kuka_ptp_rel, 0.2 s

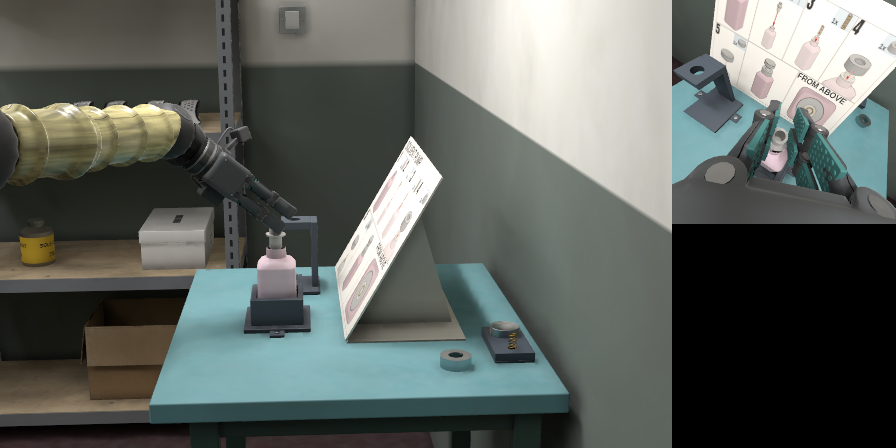R joints 102 65 76 129 45 60 71, 742 -248 186, 76 10 -65, 13 -99 0, 20. Torso joints 596. Base. Camera 453 -1814 553, 23 94 -24, 97 -24 -1

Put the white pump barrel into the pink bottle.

PTP_REL {A1 -0.85, A2 -0.15, A3 -0.58, A4 -0.07, A5 -1.52, A6 -0.48, A7 0.84}
GRIP(14.2)
